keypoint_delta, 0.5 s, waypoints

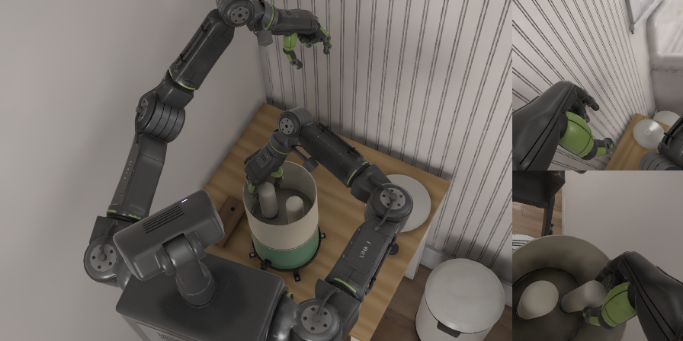R -126 1460 798, 0 100 0, -88 0 -47, 29, tips 15 17 124, 15 77 125, 6 44 74, -10 40 66, -22 39 60. L 5 1122 935, 24 96 -14, -91 17 -38, 33, tips 15 -14 124, 15 -80 126, 6 -43 74, -10 -40 66, -21 -39 60. Base. Camera 1771, -9 86 50, 99 10 0

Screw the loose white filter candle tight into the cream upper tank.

R499500500488500482514500518t501510499i501490499m500500499r500500500l501500499 L500500500504499502496501498t500500500i500500500m500500499r500500499l500500500 B500500500
